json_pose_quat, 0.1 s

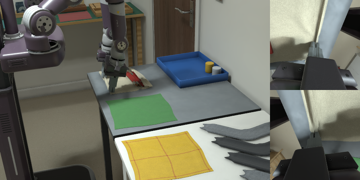R 335 -86 19, -24 3 -97, 97 0 -24, 2. L 332 88 18, -23 -4 -97, -97 0 23, 2. Base. Camera 70 -1647 766, 21 88 -43, 97 -25 -5
{"right": {"position": [0.335, -0.086, 0.019], "rotation": [0.097, -0.703, -0.700, 0.074], "gripper": 0.002}, "left": {"position": [0.332, 0.088, 0.018], "rotation": [0.098, 0.704, -0.701, -0.068], "gripper": 0.002}, "base": [0.000, 0.000, 0.000]}

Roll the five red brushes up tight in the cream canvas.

{"right": {"position": [0.335, -0.086, 0.018], "rotation": [0.097, -0.703, -0.701, 0.074], "gripper": 0.017}, "left": {"position": [0.332, 0.087, 0.017], "rotation": [0.096, 0.704, -0.700, -0.072], "gripper": 0.017}}
